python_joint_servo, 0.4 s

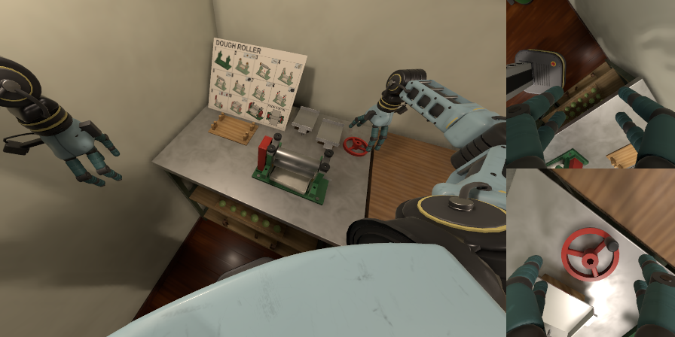R joints 50 79 -54 65 -95 84 -7, 424 -612 71, 0 0 -100, -99 16 0, 112, tips 19 -66 131, 19 66 131, -19 66 131, -19 -66 131. L joints 114 54 -106 103 -76 90 54, 471 235 214, 0 0 -100, 99 12 0, 65, tips 18 41 131, 19 -41 131, -19 -41 131, -19 41 131. Torso joints 714. Base. Head -20 56. Camera 120 -26 562, 52 -19 -83, -34 -94 0
right.servo_j([0.875, 1.378, -0.942, 1.137, -1.662, 1.461, -0.115])
right.gripper.move(0.112)
right.move_thumb(0.019, -0.066, 0.131)
right.move_index(0.019, 0.066, 0.131)
right.move_middle(-0.019, 0.066, 0.131)
right.move_ring(-0.019, -0.066, 0.131)
left.servo_j([1.983, 0.942, -1.855, 1.802, -1.327, 1.564, 0.942])
left.gripper.move(0.065)
left.move_thumb(0.018, 0.041, 0.131)
left.move_index(0.019, -0.041, 0.131)
left.move_middle(-0.019, -0.041, 0.131)
left.move_ring(-0.019, 0.041, 0.131)
torso.move(0.714)
base.move(0.000, 0.000, 0.000)
head.move(-0.350, 0.979)

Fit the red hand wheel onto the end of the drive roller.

right.servo_j([0.864, 1.361, -0.947, 1.113, -1.663, 1.443, -0.072])
left.gripper.move(0.066)
head.move(-0.348, 0.979)
